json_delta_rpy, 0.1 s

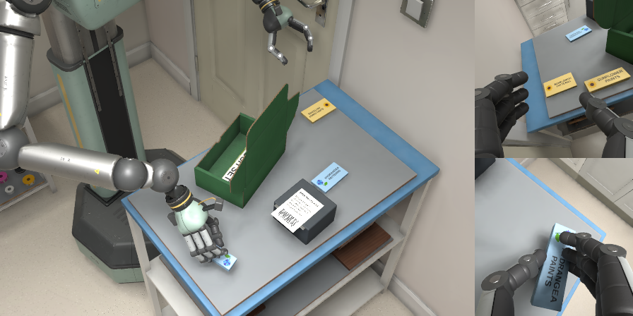R 630 -240 865, 61 8 -79, 46 -85 26, 19, tips 0 -18 144, 23 16 145, 0 18 145, -23 24 147. L 401 365 947, 83 -23 -50, -45 -82 -36, 66, tips 0 43 145, 23 -41 147, 0 -41 147, -23 -41 147. Base. Camera 1158 -767 2137, -41 47 -78, 76 65 0

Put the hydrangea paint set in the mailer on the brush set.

{"right": {"position": {"x": -12.2, "y": 8.3, "z": 4.4}, "rotation": {"roll": 0.5, "pitch": 0.0, "yaw": 4.2}, "grip": 0.03, "ring": {"ring_x": 0.0, "ring_y": -1.0, "ring_z": 0.0}}, "left": {"grip": 0.53}}
